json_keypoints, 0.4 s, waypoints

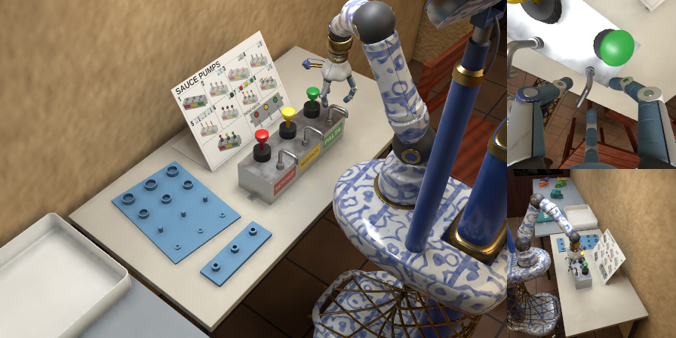R 410 -167 1005, 1 -1 -100, 0 -100 1, 63, tips 0 -40 147, 34 19 147, -35 20 147. Base. Camera -316 1070 2153, 45 -53 -72, -77 -64 -1
{"arm": {"points": [409.6, -165.7, 1125.3, 410.3, -125.2, 1004.9, 410.6, -208.4, 1005.7], "thumb": [0.0, -40.0, 146.8], "index": [33.5, 19.3, 146.9], "middle": [-34.6, 20.2, 146.8]}, "base": [0.0, 0.0, 0.000]}

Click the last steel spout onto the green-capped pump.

{"arm": {"points": [398.4, -161.4, 1194.1, 398.4, -117.3, 1073.7, 398.9, -207.4, 1074.5], "thumb": [0.0, -43.2, 146.9], "index": [36.3, 20.8, 146.9], "middle": [-37.3, 21.9, 146.4]}, "base": [-0.1, 0.1, 0.000]}
